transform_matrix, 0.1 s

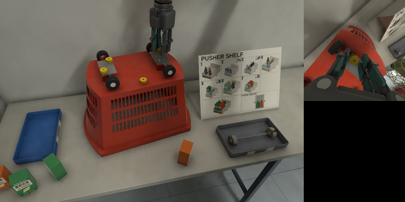R 760 -392 338, 1 0 -100, -98 21 -1, 34. Base. Camera 420 281 746, 36 -64 -68, -87 -50 1
matrix: -0.214 -0.977 0.006 0.760 -0.977 0.214 -0.002 -0.392 0.000 -0.006 -1.000 0.338; gripper: 0.034
base: 0.000 0.000 0.000

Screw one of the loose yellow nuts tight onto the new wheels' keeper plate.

matrix: 0.243 -0.970 0.005 0.760 -0.970 -0.243 0.002 -0.392 -0.001 -0.005 -1.000 0.338
